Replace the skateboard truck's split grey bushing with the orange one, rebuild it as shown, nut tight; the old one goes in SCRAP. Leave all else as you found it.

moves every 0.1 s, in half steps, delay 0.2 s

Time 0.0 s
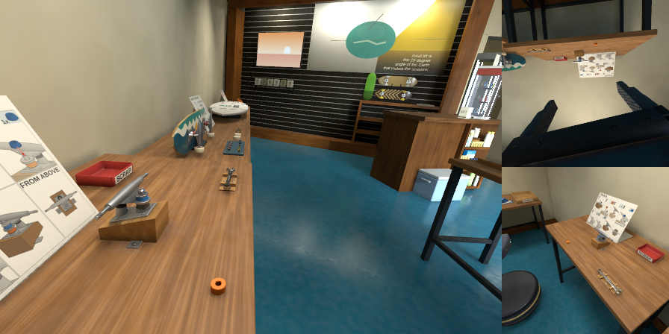C519 R620519337403525508498523403110e637462271

hold
B501498501
B504494502
R498500501 B508488504
B512481506
B516475508
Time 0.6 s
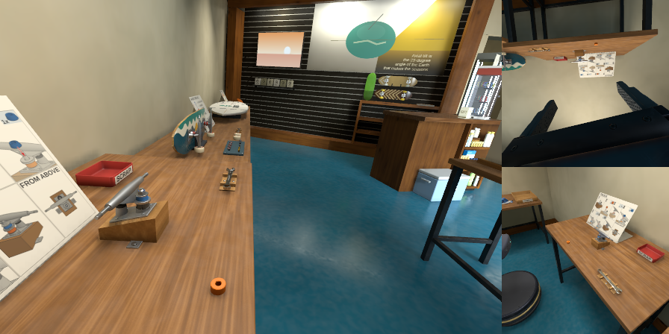C519 R619519340403525507499523403110e636462274

B520469511
B523463513
B526458514
B529454515
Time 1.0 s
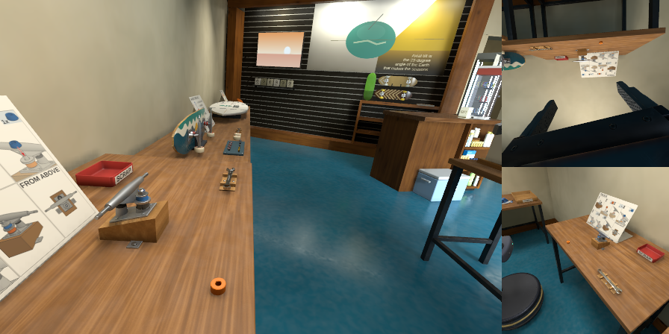C519 R612519354403525504502523403110e631462289

B532450517
B534446519
B535445519
B537443520
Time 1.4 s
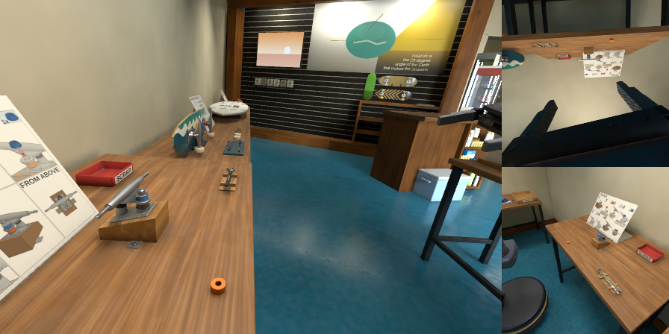C519 R600519378403525499507523403110e622462313

B539440520
B539439520
B539439521
B539439521
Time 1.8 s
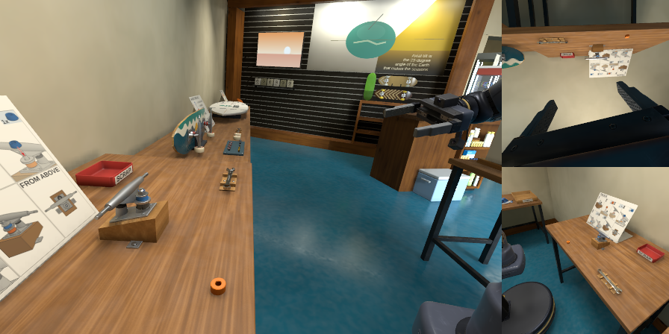C519 R586519401403525494512523403110e613462334

B538441520
B537442520
B535446519
B533449518
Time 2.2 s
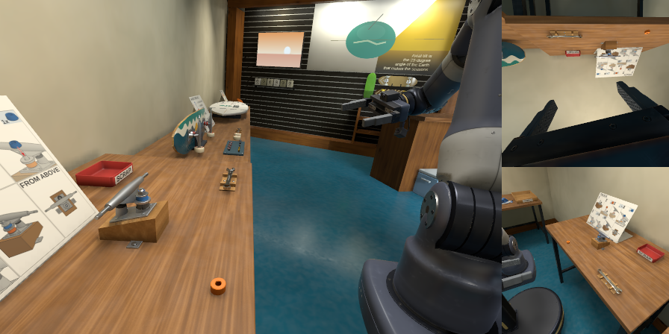C519 R565519431404525487518523404110e596462370

B531452517
B528456515
B525461513
B521466511
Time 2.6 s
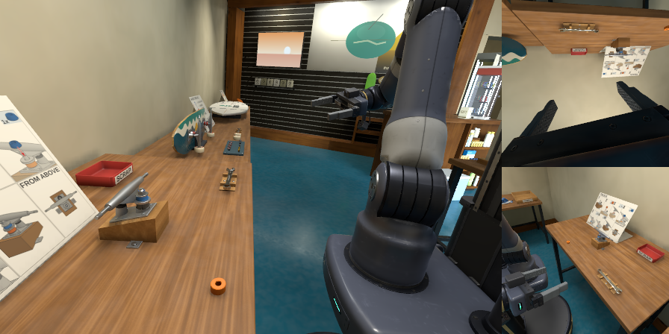C519 R551519450405525483523523405110e586462387

B518471510
B514477508
B511483506
B507490503
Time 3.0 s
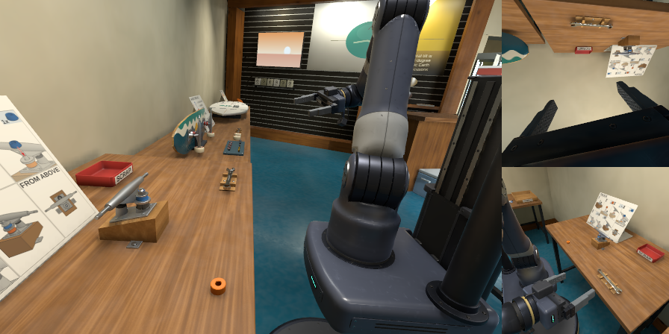C519 R539519464405525480526523406110e574462405

B502496501
hold
hold
hold
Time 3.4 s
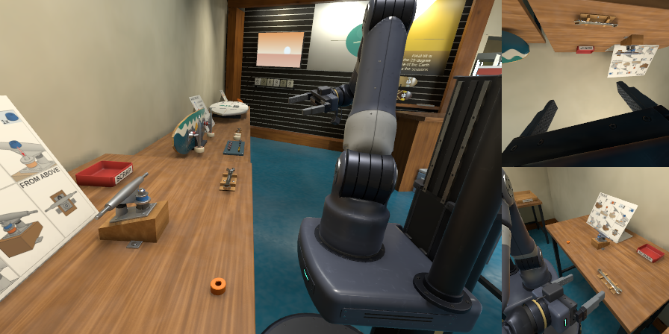C519 R537519466405525479527523406110e573462408

hold
R473504490494494492460
R444510480488488479460
R415514465485484467460
R398518452483480459460
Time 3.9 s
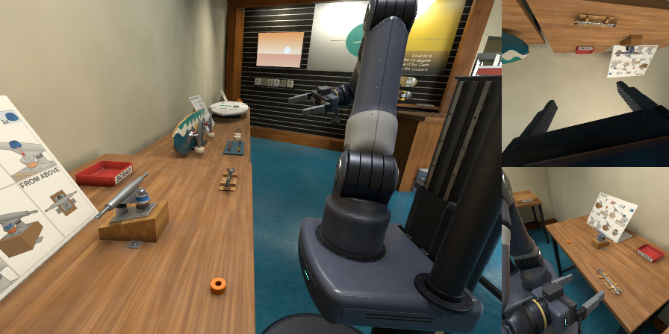C519 R535520465406526477529521406110e572462407

R386522436484478452468
R386524425488478446500
R390526415498478444500
R398528409508480446500
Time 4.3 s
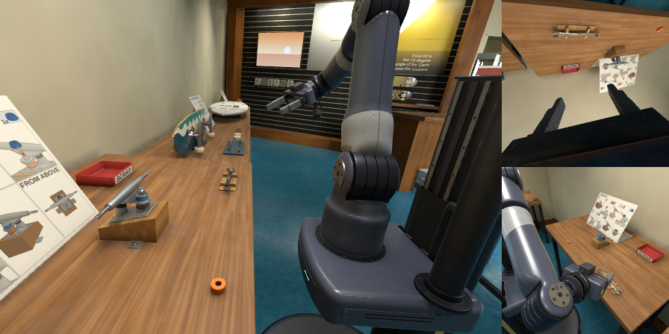C519 R511524454425551457547495412070e560459400

R403528402516482449500
R408528397523484454500
R414528392531484463500
R417530389537484472500
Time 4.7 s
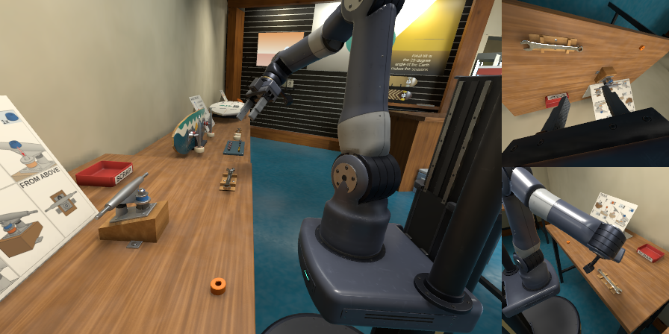C519 R489531433459578453554480418060e554458391

R423530388539484484500
R424528385540484495500
R431526380537484505500
R438526377533484513500
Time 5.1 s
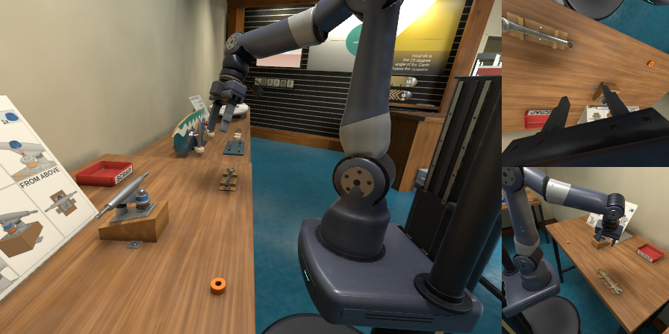C519 R473536412479593471560489421060e553457384

R449524380525486519500
R458520385518486520500
R469516400511486519500
R478514415508488516500
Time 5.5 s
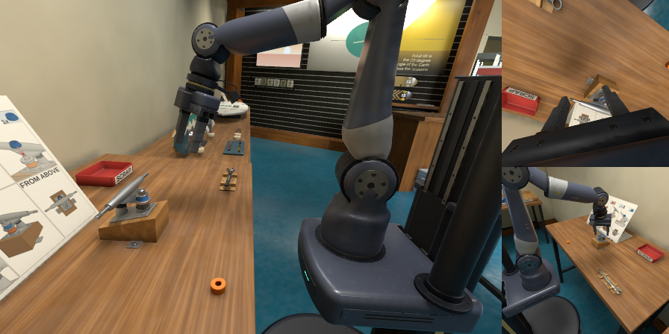C519 R459542386474596492568512428060e553457379

R487512438504492514500
R493508457502494510500
R497504479
R499500494499498503500
